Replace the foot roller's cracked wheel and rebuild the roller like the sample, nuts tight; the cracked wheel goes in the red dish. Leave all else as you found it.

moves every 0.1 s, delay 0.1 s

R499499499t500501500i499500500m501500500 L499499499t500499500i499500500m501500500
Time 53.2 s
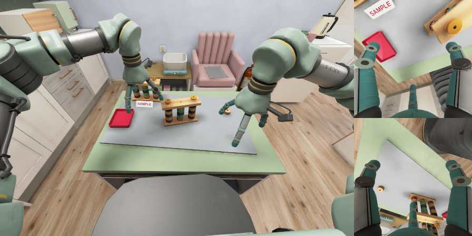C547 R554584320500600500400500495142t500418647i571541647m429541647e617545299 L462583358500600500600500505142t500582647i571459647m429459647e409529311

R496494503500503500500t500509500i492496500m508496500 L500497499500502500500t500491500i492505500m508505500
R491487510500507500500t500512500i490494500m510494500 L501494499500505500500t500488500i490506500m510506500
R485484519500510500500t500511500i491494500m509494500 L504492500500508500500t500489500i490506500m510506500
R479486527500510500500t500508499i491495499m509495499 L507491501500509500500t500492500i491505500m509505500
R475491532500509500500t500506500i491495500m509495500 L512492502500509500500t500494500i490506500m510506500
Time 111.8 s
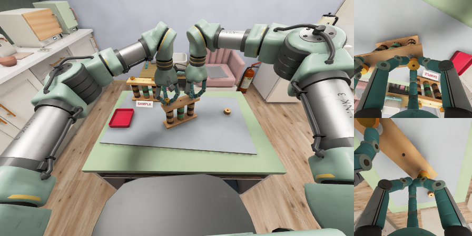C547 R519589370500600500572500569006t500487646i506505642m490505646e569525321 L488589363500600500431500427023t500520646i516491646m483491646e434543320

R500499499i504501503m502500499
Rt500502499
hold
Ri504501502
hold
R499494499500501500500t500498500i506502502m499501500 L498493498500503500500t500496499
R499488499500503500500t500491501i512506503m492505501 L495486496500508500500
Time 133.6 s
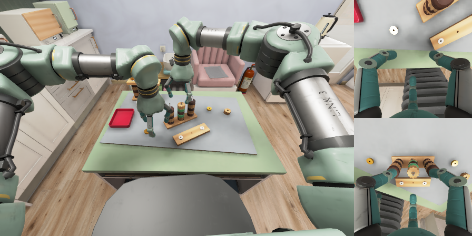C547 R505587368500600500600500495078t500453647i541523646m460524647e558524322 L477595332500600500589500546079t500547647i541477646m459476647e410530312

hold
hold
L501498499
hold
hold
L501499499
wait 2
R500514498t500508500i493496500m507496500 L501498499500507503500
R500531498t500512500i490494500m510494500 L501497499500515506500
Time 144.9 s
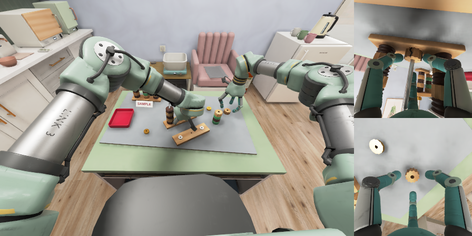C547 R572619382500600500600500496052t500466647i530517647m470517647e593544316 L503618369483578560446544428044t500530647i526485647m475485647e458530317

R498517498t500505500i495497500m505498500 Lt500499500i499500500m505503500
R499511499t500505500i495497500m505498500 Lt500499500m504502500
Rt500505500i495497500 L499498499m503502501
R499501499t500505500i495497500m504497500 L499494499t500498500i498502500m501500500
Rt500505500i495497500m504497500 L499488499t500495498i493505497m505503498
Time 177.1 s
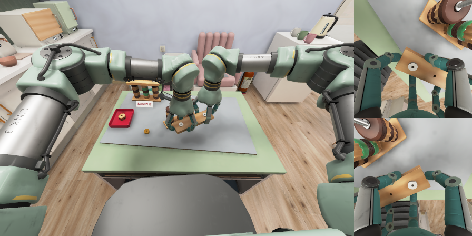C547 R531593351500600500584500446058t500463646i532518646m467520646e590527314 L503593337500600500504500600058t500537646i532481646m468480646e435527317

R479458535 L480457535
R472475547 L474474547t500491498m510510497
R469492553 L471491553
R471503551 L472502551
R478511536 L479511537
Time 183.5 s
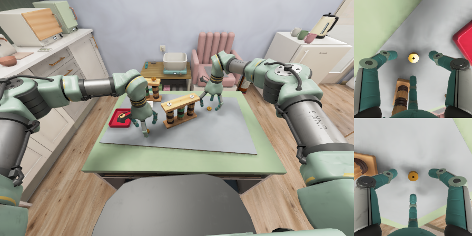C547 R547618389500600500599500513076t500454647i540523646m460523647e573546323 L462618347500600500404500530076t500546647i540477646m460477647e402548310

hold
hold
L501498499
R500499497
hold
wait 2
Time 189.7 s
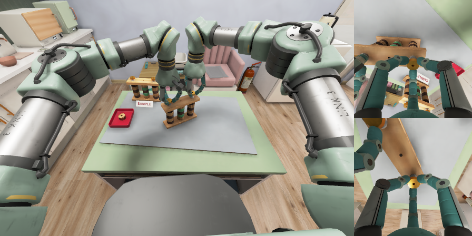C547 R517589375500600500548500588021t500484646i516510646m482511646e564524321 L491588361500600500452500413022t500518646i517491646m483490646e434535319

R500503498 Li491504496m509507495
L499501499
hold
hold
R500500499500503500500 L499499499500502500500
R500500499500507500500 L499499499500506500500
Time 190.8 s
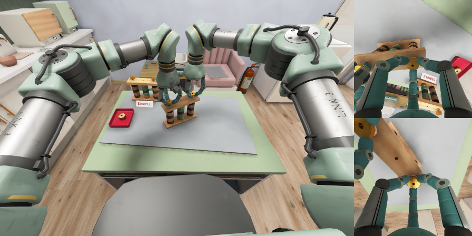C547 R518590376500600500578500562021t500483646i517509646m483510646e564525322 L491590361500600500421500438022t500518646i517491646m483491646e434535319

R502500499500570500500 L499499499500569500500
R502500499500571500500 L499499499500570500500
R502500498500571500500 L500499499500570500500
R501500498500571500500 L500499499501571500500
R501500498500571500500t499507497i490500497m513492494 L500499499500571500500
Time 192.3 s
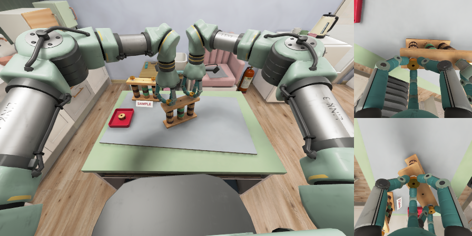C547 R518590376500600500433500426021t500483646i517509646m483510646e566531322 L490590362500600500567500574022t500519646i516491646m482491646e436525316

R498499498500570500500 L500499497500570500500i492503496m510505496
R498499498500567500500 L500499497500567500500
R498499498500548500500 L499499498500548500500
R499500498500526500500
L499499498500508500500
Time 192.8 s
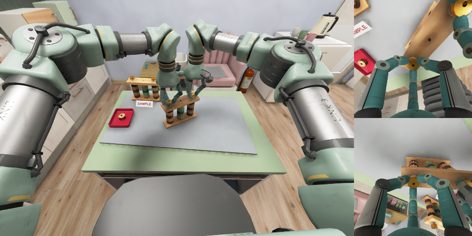C547 R518590375500600500400500508021t500483646i517509646m483510646e565532323 L490590362500600500600500491022t500518646i517491645m483491646e436524316

hold
R499499499
hold
hold
R499500499500497500500t499505498i492499498m510494496 L499499498500497500500t500494498i493503497m507504497
R499500499501493500500t500502499i497500499m503498499 L499499498500493499500t500498499i498501499m502502499
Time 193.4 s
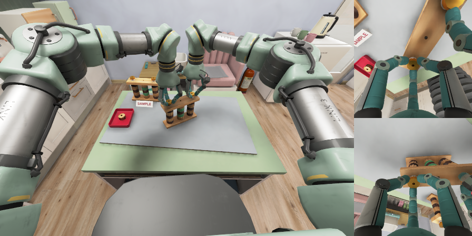C547 R518590376500600500400500509021t500483646i517509647m483510647e565532323 L490590362500600501600501491022t500518646i517491646m483491646e436524316

R499501499501486500500t500499500i501500500m499500500 L499500498500486499500t500501500i501500500m499500500
R498501499500478500500t500498500i502501500m498501500 L498500499500478499500t500502500i502499500m498499500
R498501500500462500500t500497500i503502500m497502500 L498500499500462500500t500503500i502498500m497499500
R498500499500447500500t500496500i504502500m497503500 L499500499500447500500t500503500i502498500m497499500
R499499499500436500500t500494500i504503500m497502500 L499499499500436500500t500503500
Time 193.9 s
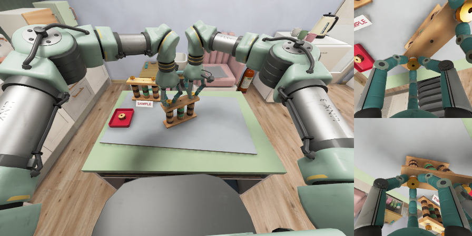C547 R518590376500600500405500470029t500479647i520511647m480512647e565532323 L490590362500600500595500530028t500522646i520490646m480489646e436524316

R500499498500432500500t500495500 L499499498500432500500i501499500
R500498498500431500500 L499498498500431500500t500502500m499499500e500510503
R500498498500431500500 L500499498500431500500i501499500m499499500
R500498498500431500500 L500499499500431500500t500502500
R500499499500431499500 L500499499500431500500i501499501
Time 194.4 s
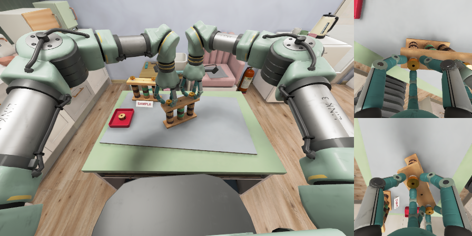C547 R518591376500600500473500404036t500474647i522513647m478513647e565530323 L490590361500600500527500596033t500525646i521488646m479488646e435527317

R500499499500431500500 L500499499500431500500i501499501
R500499499501431500500 L500498498500431500500m499499501
R500498498500431500500 L499499498500431500500
R500498498501431500500 L499499498500431500500
R500498498500431499500 L500499499500431500500
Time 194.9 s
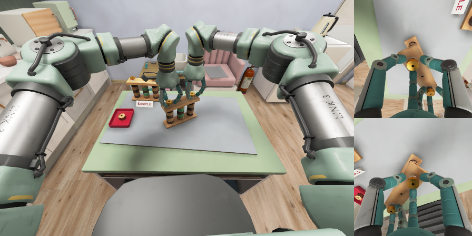C547 R518591376500600500567500426036t500474647i522513647m478513647e564528322 L490590361500600500433500574035t500526646i522488647m477487647e435529317

R500499498500431500500 L500499499500431500500
R500499498500431499500 L500499499500431500500
R500499498500431500500 L500499498500431500500
R499498499500431500500 L499499498500431500500
R500499499500431500500 L499498498500431500500
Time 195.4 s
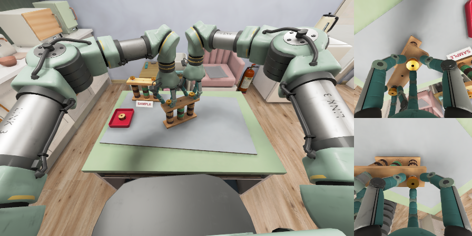C547 R518591376500600500599500517036t500474647i522513647m478513647e564526322 L490590361500600500401500483036t500526646i522488647m477487647e434532318

R500499499500431500500 L499498499500431500500
R500499498500435500500 L499499499501434500500
R500498498500453500500 L500499499500453500500
L500499498500475500500
L500498499500492500500
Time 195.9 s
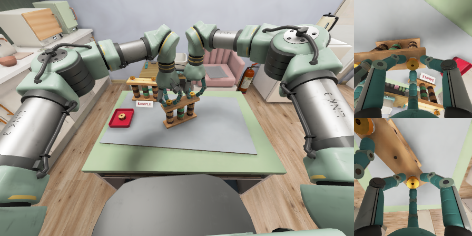C547 R518591376500600500556500583036t500474647i522513647m478513647e563525321 L490590362500600500444500417036t500526646i522488647m477487647e434535319

hold
hold
R500499498500503500500t500505500i496498500m504498500 L499499498500503500500t500497501i496502500m505503500
R500499498500506500500t500512500i489494500m511494500 L499499498500507500500t500489501i489506500m511506500
R500500498500513500500t500512500 L499499498500514500500
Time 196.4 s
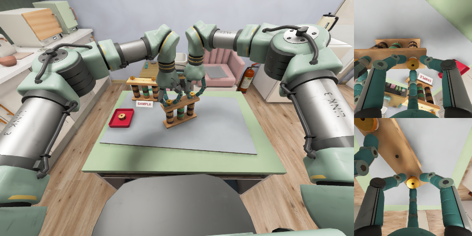C547 R518591376500600500557500582028t500478647i519511647m481511647e563525321 L490590361500600500443500418029t500523647i519489647m481489647e434535319

R500500499500522500500t500503498i496498498m504498498 L500499499500522500500t500497499i496502498m504502498
R500500499501538500500t500504496i494497495m505496495 L500500499500538500500t500498497i493504495m507504495
R500500499500553500500t500507495i490494493m509494493 L500500499500553500500t500495495i489507493m511506493
R500499499500564500500i491495495e498508502 L499499499500564500500i490507494
R500498498500568500500m508495496 L499498498500568500500t500494497
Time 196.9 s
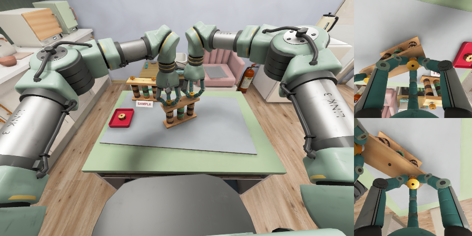C547 R518591376500600500596500529022t500480646i516509646m484509645e564526322 L490591362500600500404500471022t500519645i517490646m483491646e434533318

R500498498501569500500 L499498498500569500500
R500498498501569500500 L499498498500569500500t500494498
R500498499500569500500 L499498498500569500500
R500498499500570500500 L499498498500569500500
R500498499500570500500 L499498498501569500500
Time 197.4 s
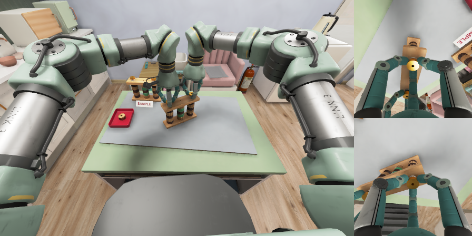C547 R518591376500600500582500443022t500480646i516509646m483509646e564528322 L490590361500600500418500557022t500519646i517490646m483491646e435529317

R500498498500570500500 L499498498500569500500
R500498498500569500500 L499498498500569500500
R500498498500569500500 L499498499500569500500
R500498498500569500500 L499498499500570500500
R500498498501569500500 L499498499500570500500
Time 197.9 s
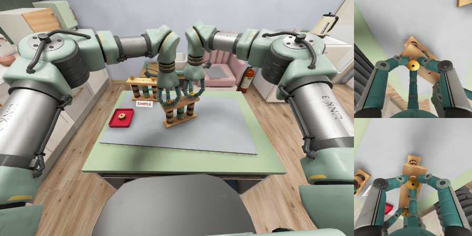C547 R518591376500600500495500400022t500481646i516509646m483509646e564529322 L490591361500600500505500600022t500519646i516490646m483491646e435527317

R500498498501569500500 L499498498500570500500
R500498498500569500500 L499498498500569500500
R500498498500570501500e498511503 L499498498501569500500
R500498498500570501500 L500498498500569500500
R500498498500570500500 L500497499500569500500
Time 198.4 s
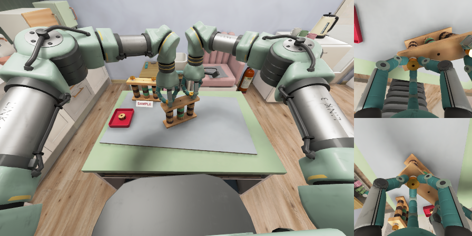C547 R518591376500600500413500452022t500481646i516510646m483510646e566532323 L490591361500600500587500549022t500519646i517491646m484491646e436525316

R500498498500565500500 L500498499500566500500
R500498498500547500500 L500497498500547500500
Ri493494496 L500498498500525500500
hold
Li491507496m511504495
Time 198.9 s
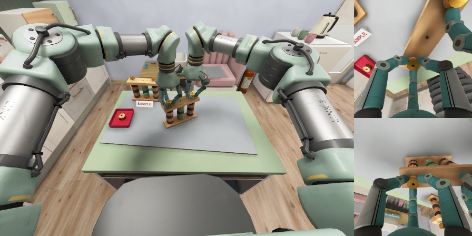C547 R518591376500600500401500511022t500481646i517509646m483510646e566534323 L490591361500600500599500489022t500519646i517490646m484491646e436524316

hold
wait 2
R499497498 L500497498
hold
hold
R500497498500497500500t500504498i496498498m504497498 L500497498500497499500t500497499i495504498m505503498
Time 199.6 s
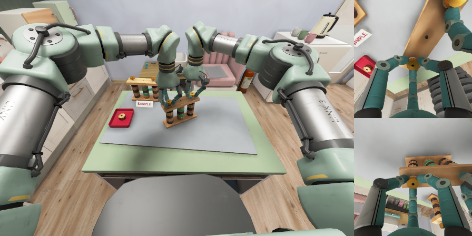C547 R518591376500600500401500511022t500480646i517509646m484509646e565534323 L490591361499600500599501490022t500519646i517491647m484490646e436524316

R500497498500494500500t500501500i499500500m500501500 L500497498500494499500t500501500i499500500m500501500
R500497498500487500500t500499500i501501500m499501500 L499497498500487500500t500502500i501499500m499499500
R499497498500479500500t500497500i503501500m498502500 L499497499500479500500t500503500i502499500m498499500
R499498498500462500500t500497500i503501500m497502500 L499498499500462500500t500504500i503498500m497498500e502508503
R499499499500447500500 L500499499500447500500i503498500m497498500
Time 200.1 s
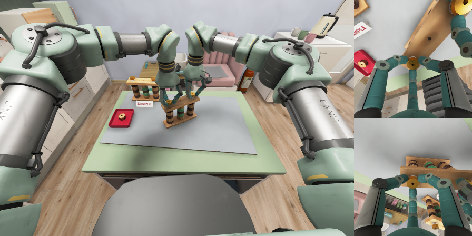C547 R517590376500600500402500480029t500477646i519511646m480511646e565533323 L490590362500600500598500520029t500523646i520489647m481489647e436524316

R500500499500436500500t500498500i502501500 L499500498500436500500m496498500
R500500499500432500500t500498500i502501500 L499499499500432500500t500501500
R501499498500431500500i502502500m499501500 L500499498500431500500t500501500i501499500
R500498498500431500500 L500499498500431500500
R500498498501431500500t500499500m499501500 L500499498500431500500
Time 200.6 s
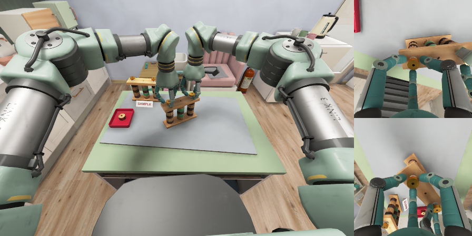C547 R518591376500600500454500411034t500475646i522512646m479512646e565530323 L490590362500600500546500589034t500525646i522488647m478487647e435526317

R500498499501431500500 L499499498500431500500
R500499498500431500500 L499499499500431500500
R500499498500431499500 L499499499500431500500
R500499498500431499500 L500499499500431500500
R500498498500431500500 L500498499500431500500
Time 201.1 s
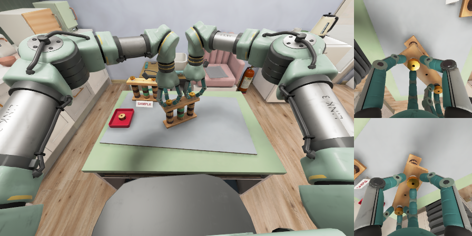C547 R518591376500600500550500413035t500474646i522513646m478513646e564528322 L490590362500600500450500586035t500525646i522487647m478487647e435528317

R500498499500431500500 L500499498500431500500
R499498499500431500500 L500499498500431500500
R500499499501431500500 L500499498500431500500e502512503
R500499498500431500500 L499498498500431500500
R500499498500431500500 L499499499500431500500
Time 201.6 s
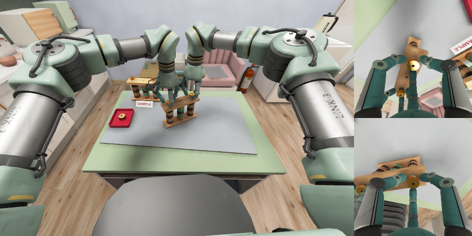C547 R518591376500600500600500496035t500474646i522513646m478513646e564527322 L490590362500600500400500504035t500525646i522487647m478487647e434531318

R500498498500431499500 L499499499500431500500
R499498498500431499500 L500499499500431500500
R499499498500435500500 L500498498500435500500
R499499498500454500500 L500499498500454500500
R501499499500475500500 L499499498500475500500
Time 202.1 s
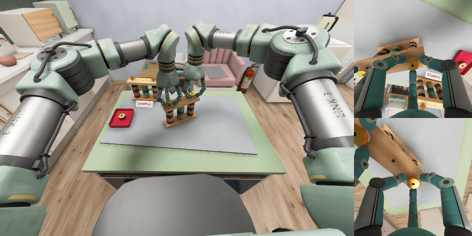C547 R517590376500600500562500579035t500474646i522513646m478513646e563525322 L490590362500600500438500421035t500525646i522487647m478487647e434535319

hold
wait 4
L500499499
R500500498
hold
hold
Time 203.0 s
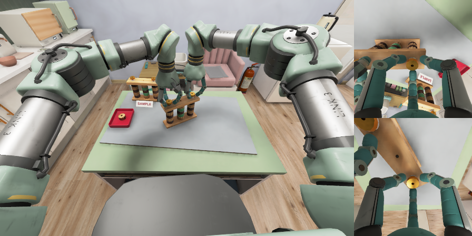C547 R518591376500600500556500583035t500474646i522513646m478513646e563525322 L490590362500600500444500417035t500525646i522487647m478487647e434535319

hold
R499499499500503500500t500504500i498499500m502498500 L499499499500503500500t500497501i495502500m504503500
R499499499500507500500t500511500i491495500m509494500 L499499499500507500500t500489501i489506500m511506500
R499499499500514500500t500511500 L499499499500514500500t500488500m510506500
R500499498500522500500t500505500m507496500 L500499498500522500500t500497498i495503498m504502498
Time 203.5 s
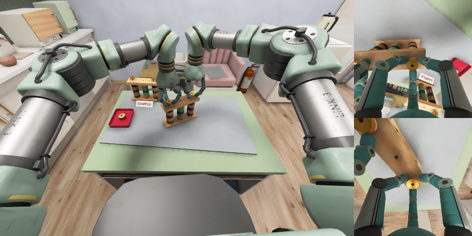C547 R518591376500600500561500579024t500481647i517510647m482510647e563526322 L490590362500600500439500421023t500519648i517490648m483490648e434535319

R500499498501537500500t500501498i499499498m503498497 L500500498500537500500t500497496i492505494m507504495
R500500499501553500500t500504496i495497496m507495495 L500500498500553500500t500495495i489507492m510505493
R500499499500564500500i496498496m506496495 L499499499500564500500i490507494
R500498498500568501500 L499498498500568500500t500494498m511504495
R499498498500569501500t500506498i495498498m507495497 L499498498500569500500
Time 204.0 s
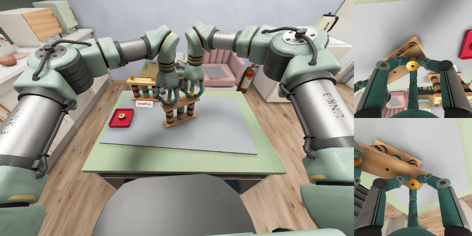C547 R518591376500600500598500518023t500480646i517509645m483510646e563526322 L490591362500600500402500482022t500519645i516490646m483491646e434532318

R499498498501569500500i494497497m508494496 L499498498500569500500
R500497498501569500500t500507497i493497497e498508503 L499498498500569500500
R500497498501569500500 L499498498500569500500
R500498498500569500500 L499498498500569500500
R500498498500570500500 L500498497500569500500
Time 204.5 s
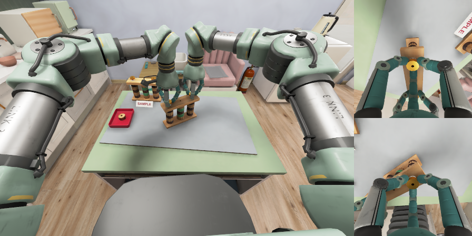C547 R518591376500600500560500420023t500481646i516510645m483510646e565528322 L490591362500600500440500580022t500519646i516490646m483491646e435529317

R500498499500570500500 L499498498500569500500
R500497498501570500500 L499498498500569500500
R500498498500569501500 L499498498500570500500m512502495
R500498498500569500500 L499498498500570500500
R500498499500569500500 L499498498500570500500
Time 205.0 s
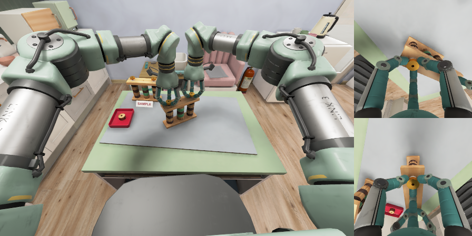C547 R518591376500600500474500404023t500481645i516510645m482510646e565530322 L490591362500600500527500596022t500519646i516490646m483491646e435526317

R500497499500569500500 L499498498500569500500
R500497499501569500500 L499498498500569500500
R500497498501570500500 L499498498500569500500
R500498498500570500500i494495497m508493496 L499498498500569500500
R500498498500566500500 L499498498500566500500
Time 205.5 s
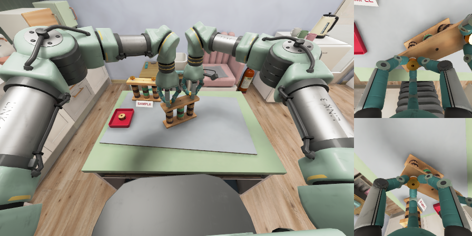C547 R518591376500600500402500481023t500482645i517510645m483510646e565532323 L490591361500600500598500519022t500519646i517491646m484491646e436525316

R500498498500547500500 L499498498500547500500
hold
Rt500504498i494497497m506493496
Rt500503499i496498498m504494497
hold
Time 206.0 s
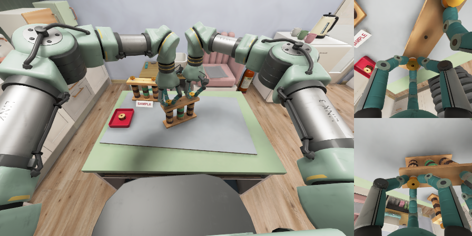C547 R518591376500600500401500512023t500481645i517510645m483510646e565533323 L490591361500600500599500488022t500519646i517491646m484491646e436524316

Rt500503499i497498499m504496498 Lt500495498i492504496m508502497
R500498499500497500500t500501500i499499500m502500500 L499498499500497500500t500498499i497502499m503501499
R500498498500494500500t500499500i501500500m500502500 L499498499500494500500t500501500i501500500m499500500
R500498498500487500500t500498500i501501500m499503500 L499498499500487500500t500502500i502499500m498499500
R499498498500478500500t500497500i502501500m498503500 L499498499500479500500t500503500i503498500m497498500
